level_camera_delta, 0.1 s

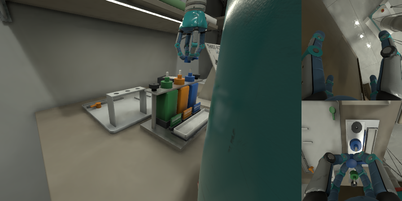R 130 5 446, -3 100 1, 0 1 -100, 17, tips 0 -14 122, 13 0 123, 0 16 122, -17 0 123. L -445 -59 -292, 0 100 0, 51 0 86, 126, tips 0 73 123, 73 0 123, 0 -73 123, -73 0 123. Base. Head -60 20. Camera 219, 0 35 94, 100 0 0

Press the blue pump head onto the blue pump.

R512506497499501495485t500512493i480501489m501481489r520501489 L500500500 B500500500
